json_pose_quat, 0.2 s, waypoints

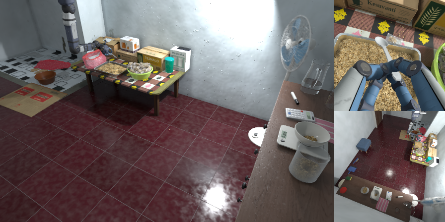R 413 -88 232, 75 -16 -65, -51 -76 -40, 0, tips 0 -3 143, 7 0 145, -4 5 144, -9 -2 145. Base. Camera -1689 -1346 1172, 78 22 -59, 28 -96 2
{"arm": {"position": [0.413, -0.088, 0.232], "rotation": [0.071, -0.842, 0.338, -0.414], "gripper": 0.000, "thumb": [0.000, -0.003, 0.143], "index": [0.007, 0.000, 0.145], "middle": [-0.004, 0.005, 0.144], "ring": [-0.009, -0.002, 0.145]}, "base": [0.000, 0.000, 0.000]}

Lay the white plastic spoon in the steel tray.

{"arm": {"position": [0.405, -0.082, 0.185], "rotation": [0.064, -0.848, 0.316, -0.420], "thumb": [0.000, 0.022, 0.122], "index": [-0.024, 0.005, 0.122], "middle": [0.001, -0.038, 0.092], "ring": [0.031, 0.000, 0.108]}}
